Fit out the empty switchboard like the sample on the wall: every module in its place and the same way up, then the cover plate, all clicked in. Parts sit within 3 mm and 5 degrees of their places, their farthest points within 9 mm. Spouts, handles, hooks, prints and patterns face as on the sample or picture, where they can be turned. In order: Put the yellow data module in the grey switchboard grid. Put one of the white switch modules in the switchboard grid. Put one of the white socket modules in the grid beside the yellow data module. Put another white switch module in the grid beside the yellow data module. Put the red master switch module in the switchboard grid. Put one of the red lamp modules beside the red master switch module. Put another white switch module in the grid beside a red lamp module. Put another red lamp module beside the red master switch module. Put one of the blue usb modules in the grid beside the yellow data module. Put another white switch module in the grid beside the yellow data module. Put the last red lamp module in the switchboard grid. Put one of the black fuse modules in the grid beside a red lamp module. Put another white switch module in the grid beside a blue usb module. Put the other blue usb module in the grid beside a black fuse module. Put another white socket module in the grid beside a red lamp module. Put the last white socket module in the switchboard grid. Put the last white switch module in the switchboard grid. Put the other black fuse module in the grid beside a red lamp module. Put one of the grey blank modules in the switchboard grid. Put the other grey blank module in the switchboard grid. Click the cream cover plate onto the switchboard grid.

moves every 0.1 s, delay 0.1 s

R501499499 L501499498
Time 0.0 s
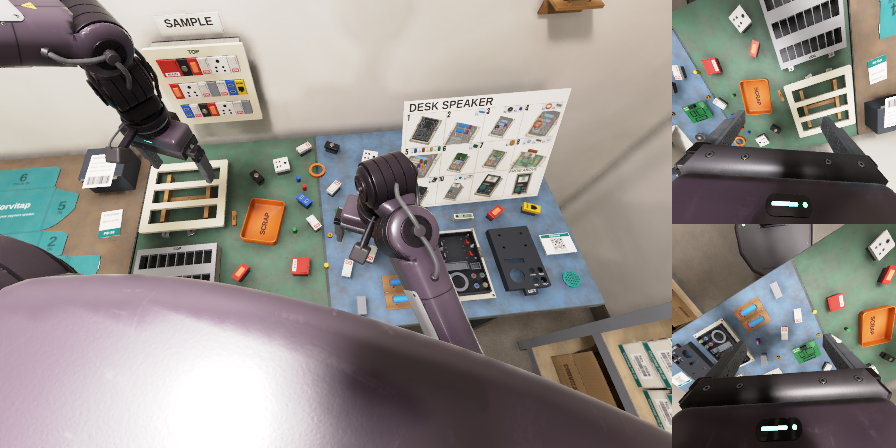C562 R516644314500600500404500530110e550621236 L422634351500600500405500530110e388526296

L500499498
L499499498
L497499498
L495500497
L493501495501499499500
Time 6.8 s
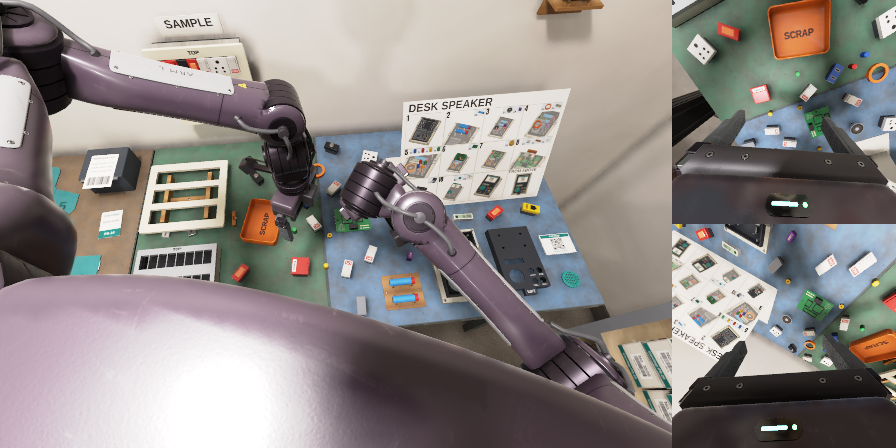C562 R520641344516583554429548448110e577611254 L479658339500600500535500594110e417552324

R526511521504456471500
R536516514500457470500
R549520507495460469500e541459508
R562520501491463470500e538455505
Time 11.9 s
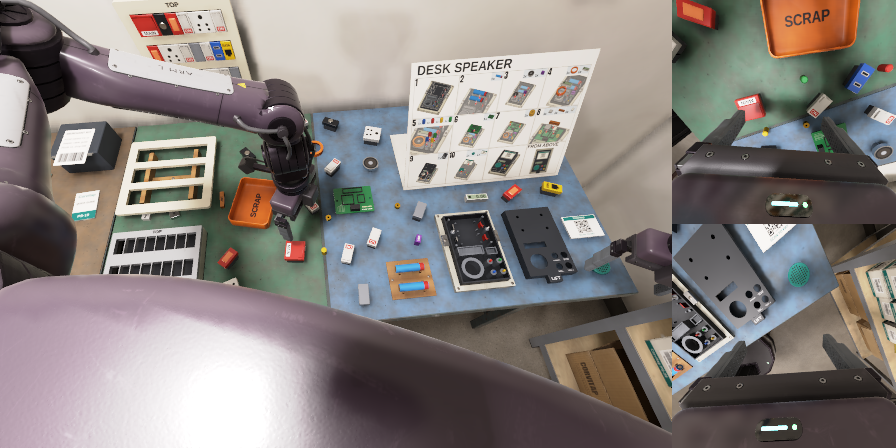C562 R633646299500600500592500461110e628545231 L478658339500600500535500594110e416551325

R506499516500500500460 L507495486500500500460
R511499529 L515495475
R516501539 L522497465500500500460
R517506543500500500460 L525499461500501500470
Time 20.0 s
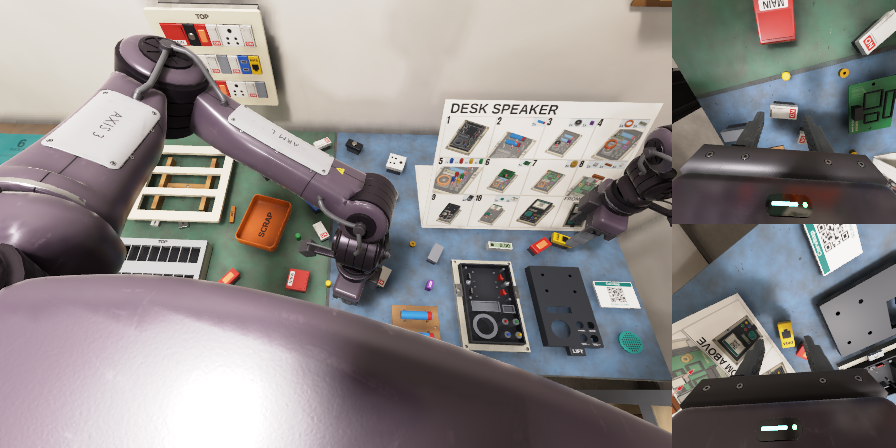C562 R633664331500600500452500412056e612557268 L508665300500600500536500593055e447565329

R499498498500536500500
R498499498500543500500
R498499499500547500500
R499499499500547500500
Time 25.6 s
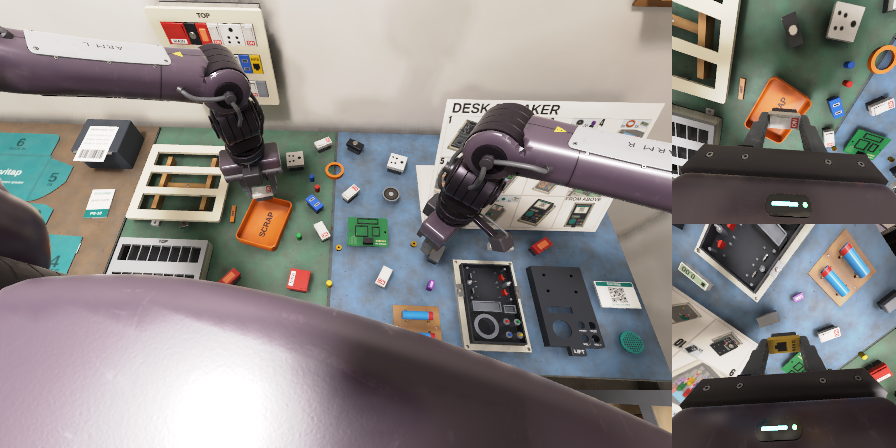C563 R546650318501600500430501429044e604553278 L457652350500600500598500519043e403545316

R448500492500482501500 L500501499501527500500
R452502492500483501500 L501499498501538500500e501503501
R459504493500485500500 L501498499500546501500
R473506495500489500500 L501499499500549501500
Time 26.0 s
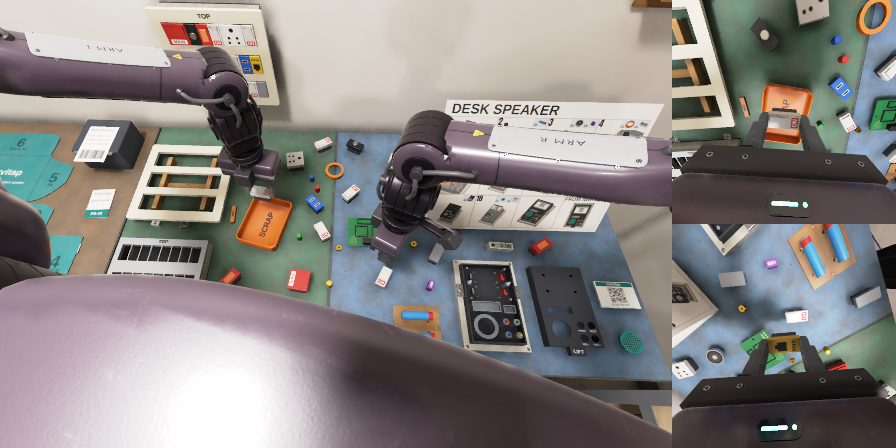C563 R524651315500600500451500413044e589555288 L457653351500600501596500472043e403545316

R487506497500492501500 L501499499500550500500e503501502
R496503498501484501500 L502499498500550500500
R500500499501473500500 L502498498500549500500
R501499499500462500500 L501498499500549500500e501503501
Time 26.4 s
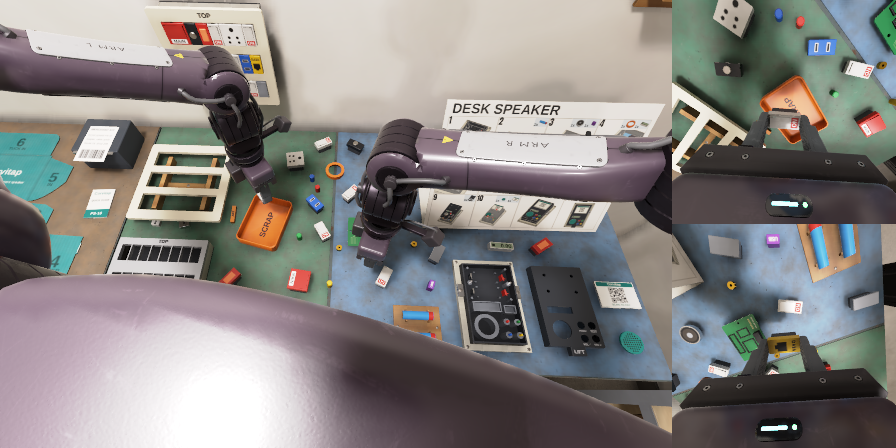C563 R518653314500600500472500404044e583556291 L457653351500600500550500414043e404545317

R501500499500455500500e493486504 L500499499500549500500
R500499499500453500500 L499500498500550500500e503500502
R500499499500452500500e495491502 L500499499500548500500e502503501
R501499498500451500500 L501499499500538500500
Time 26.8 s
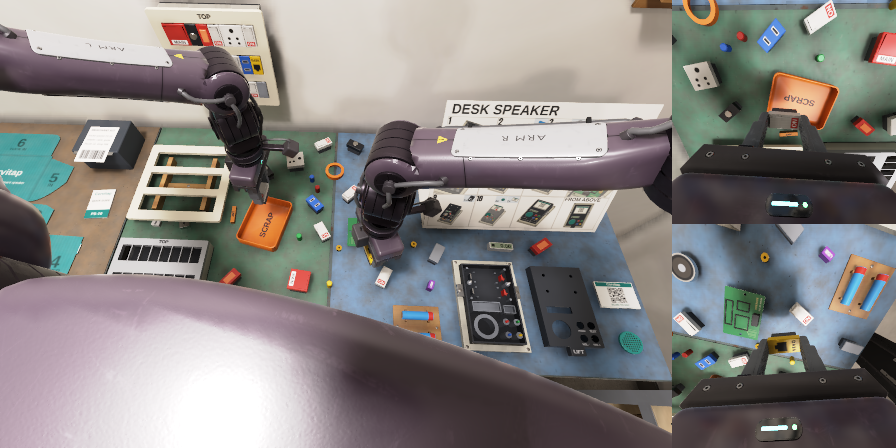C563 R518653314500600500539500408044e580551293 L457653351500600500478500403043e404544317

R501499498500452500500 L501498499500526500500
R501499499501452500500 L501499498500514501500
R501499499500451500500
R501499499500451500500e491484502
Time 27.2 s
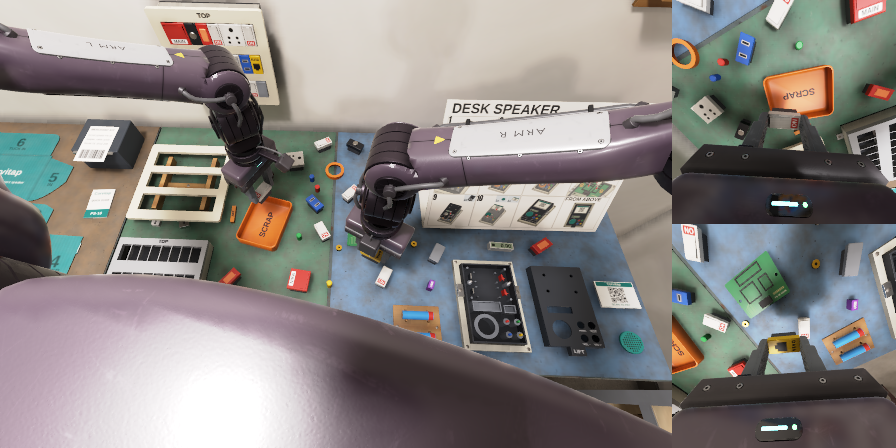C563 R518653314500600500591500458044e578546293 L457653351500600500447500415043e404544317

R500499499500452500500
R500499498500452500500
R501499498500452500500e488484502
R501500499500451500500
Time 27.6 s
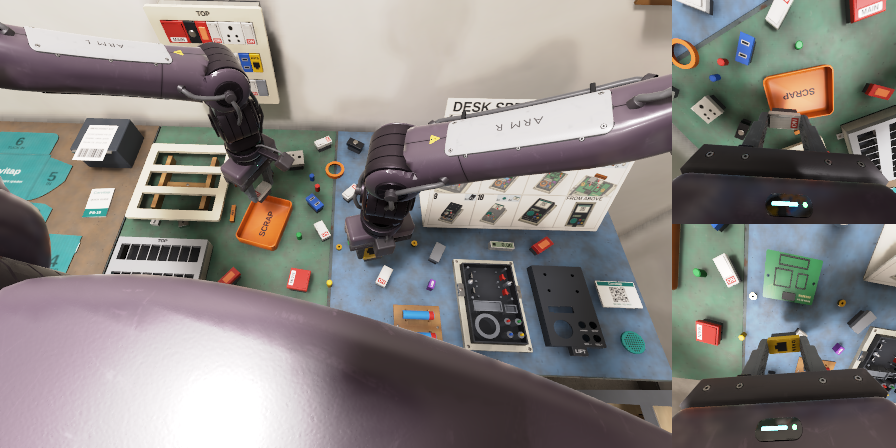C563 R518652314500600500598500522044e575538294 L457652351500600500447500415043e404544317

R501500499500453501500
R501500499500463501500
R501499499500475500500
R501499499500487500500
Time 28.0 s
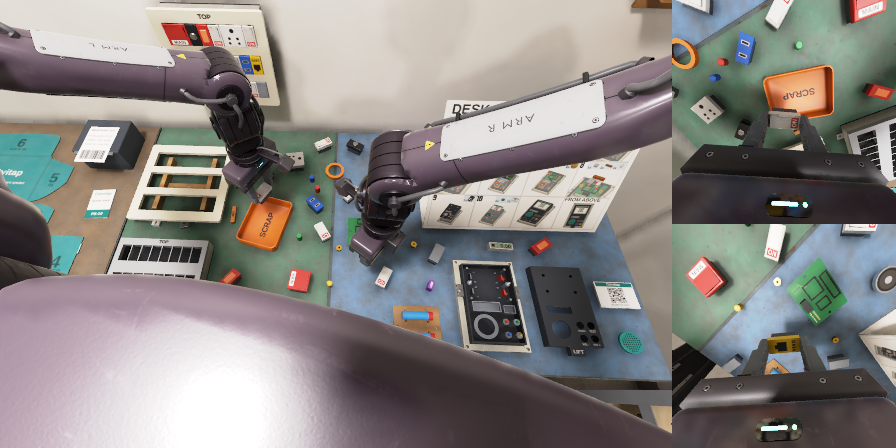C563 R518653314500600500560500580044e570534294 L457653351500600500447500415043e404545317

hold
hold
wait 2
R501499498 L501498498
R502499498
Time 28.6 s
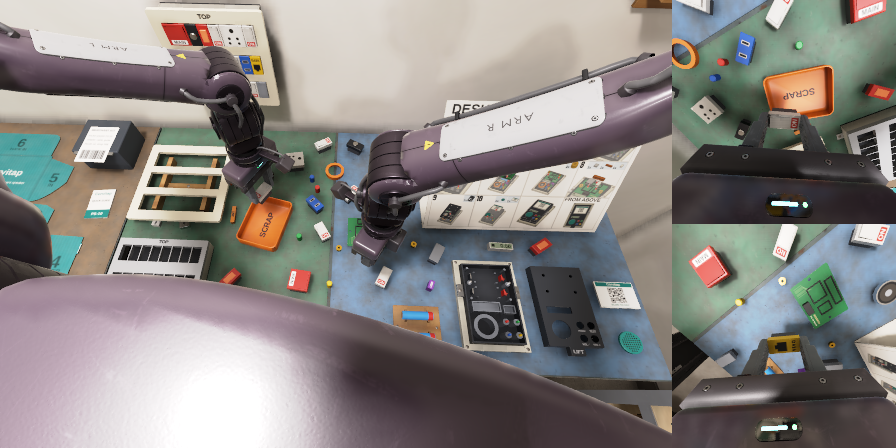C563 R518653314500600500554500584044e570533294 L457653351500600500447500415043e404545317

hold
hold
hold
B500502503
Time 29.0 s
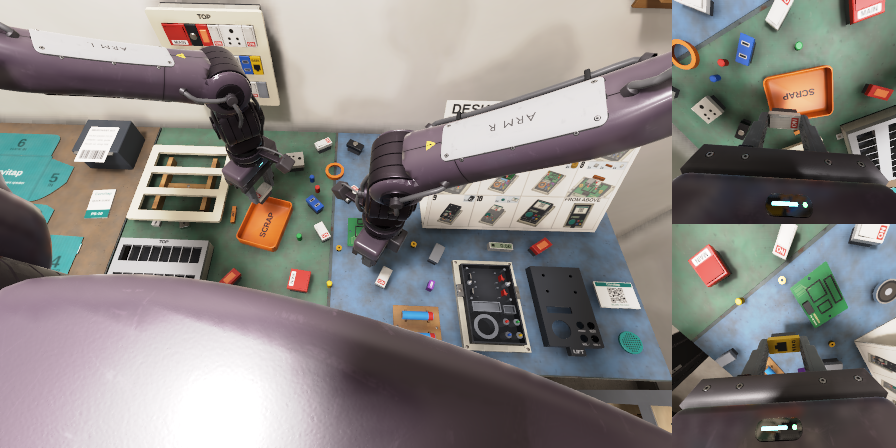C563 R519653314500600500554500584044e570532294 L457653351500600500447500415043e404544317

B498509513
B495519528
R497499499500499499500 B492528542
B489536553
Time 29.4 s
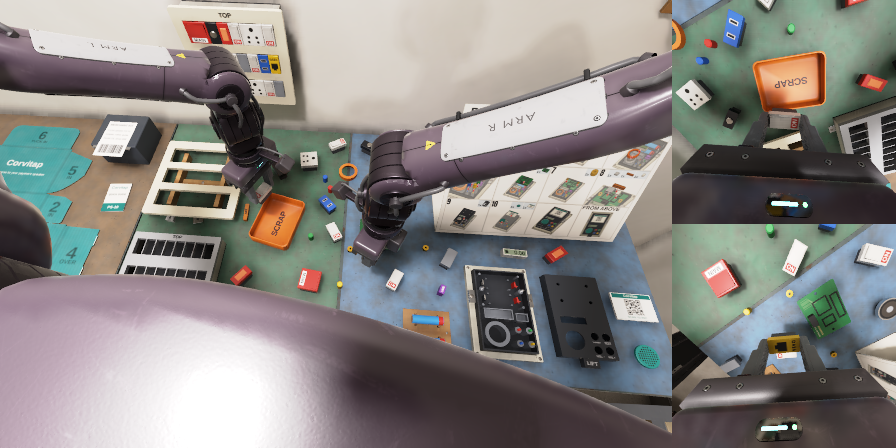C563 R517653314499600500554501584044e567532294 L456653351499600500447499415043e401544317

B487542562
B485546568
B485548571
B485547571
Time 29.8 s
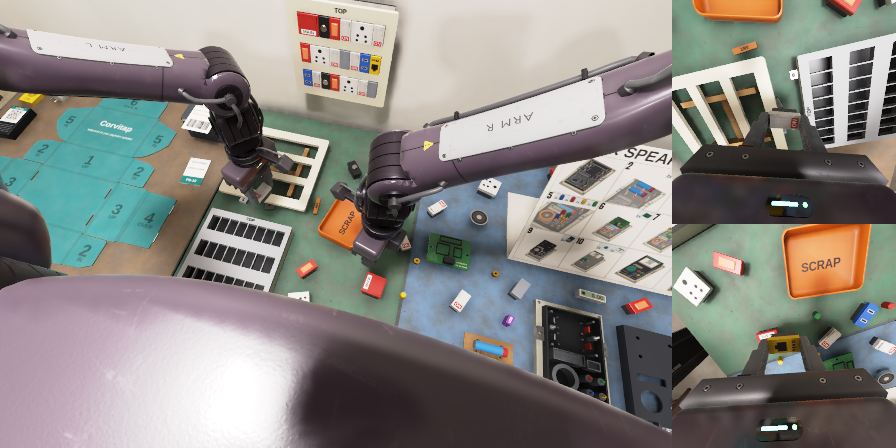C563 R518653314500600500553500585044e574532291 L457653350500600500447500415043e409544318

B486545568
B487541562
B489535553
B491527542
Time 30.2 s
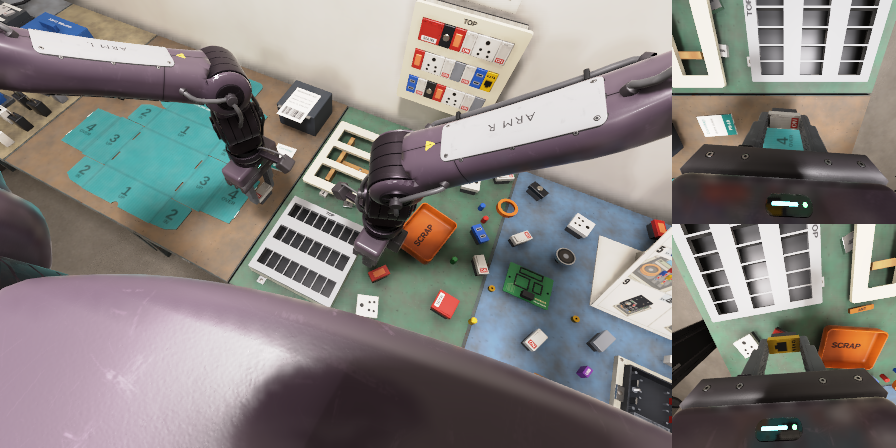C563 R519653314501600500553500585044e574532292 L458653350500600500447500415043e409544318

B494519529
B498510514
R503500499
hold
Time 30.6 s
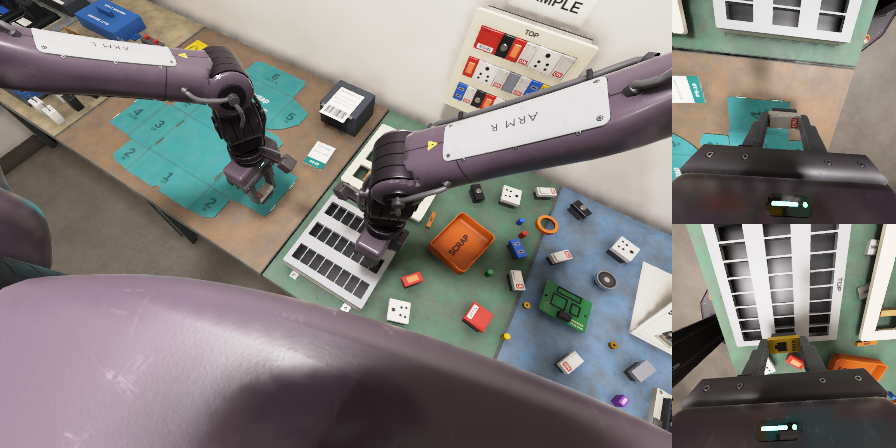C562 R520653314501600500553500585044e572532295 L459653351500600500447500415043e407544318

hold
hold
hold
hold
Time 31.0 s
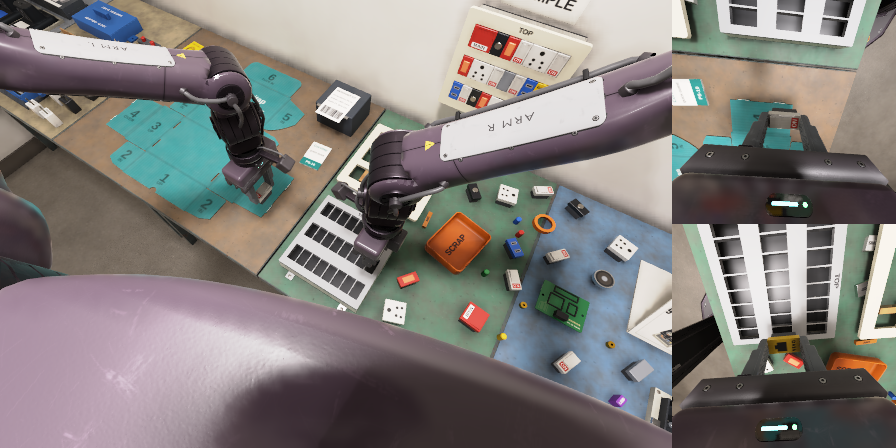C563 R518653314500600500553500585044e569532294 L457653351499600500447500415043e403544317

hold
hold
hold
hold
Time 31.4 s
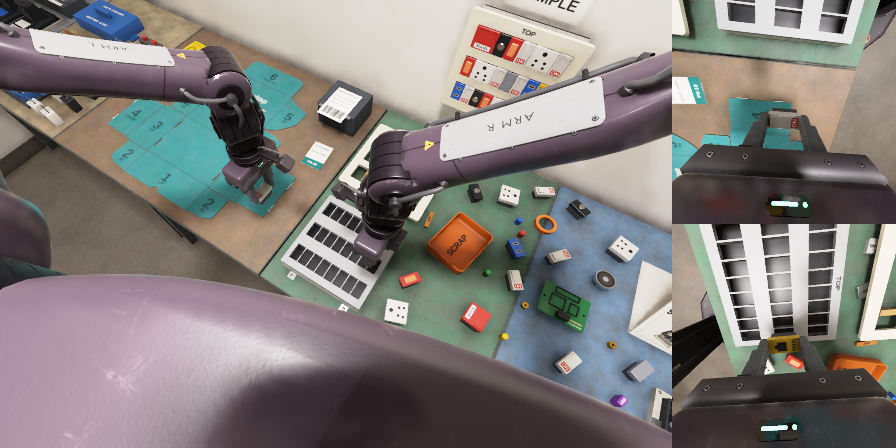C563 R519653314500600500553500585044e570532294 L458653351500600500447500415043e404544317

R502503497 L498499499
R503507496 L496499500
R504508496
R504507497500501500500
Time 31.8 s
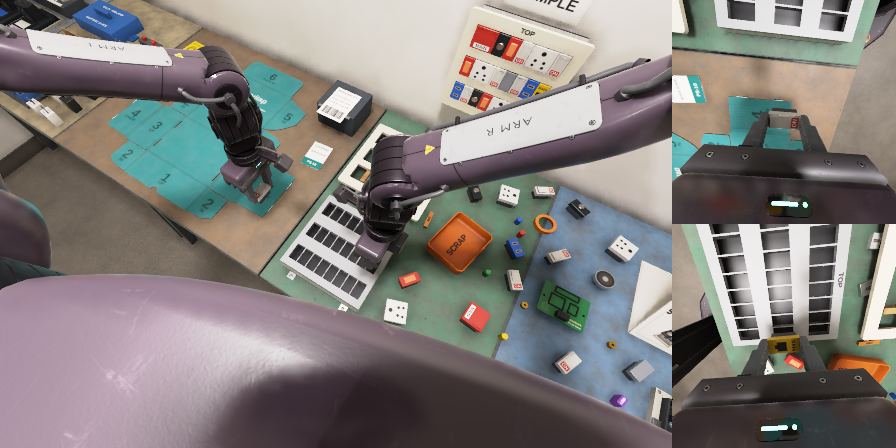C563 R520656314500600500553500585044e570533295 L456653351500600500447500415043e404545317

R503504497
hold
hold
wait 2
R500506499
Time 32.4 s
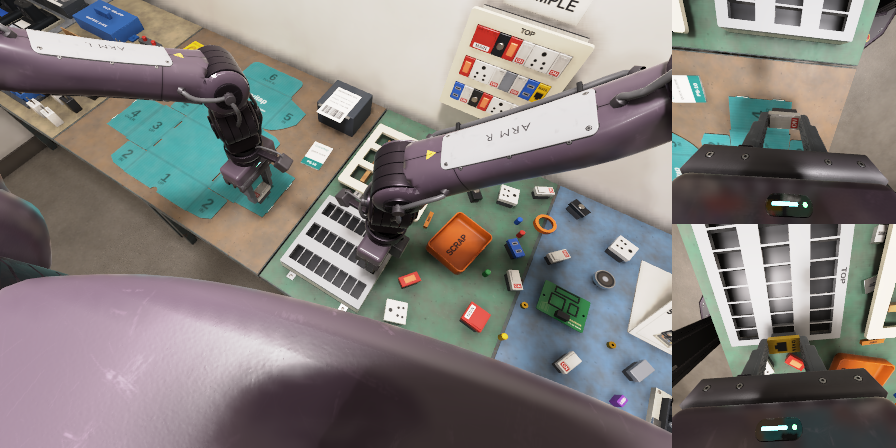C563 R520657313500600500554500584044e570535295 L456653351500600500447500415043e404544317

R500512499501500501500
R500512498
R501508498e501512501
R501506499e505513500
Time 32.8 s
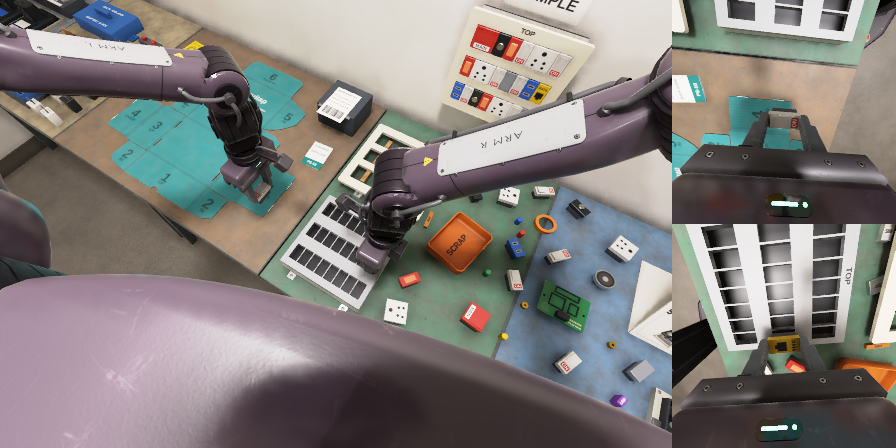C563 R520661313500600500554500584044e570538295 L457653351500600500447500415043e404544317

R501506499e504514500
R500507499
R500509498
R501511498
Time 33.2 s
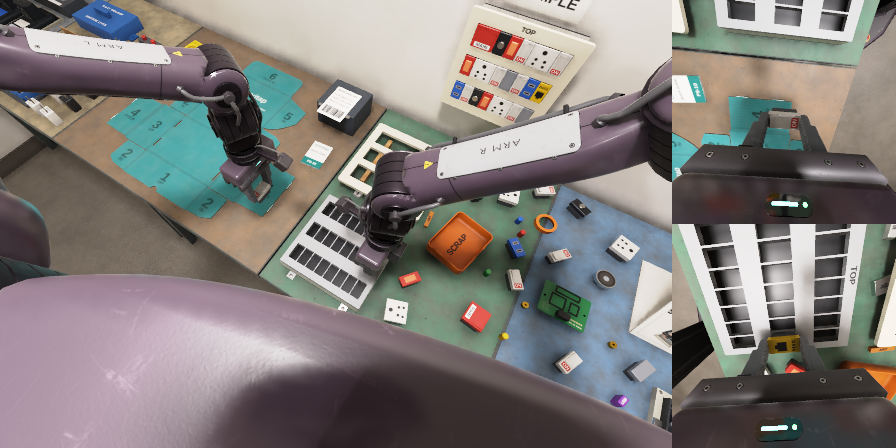C563 R520663313499600500554500584044e571542295 L457652351500600500447500415043e403544317

R501513498e500515501
R501513499e502519500
R501513499e501518500
R501512498
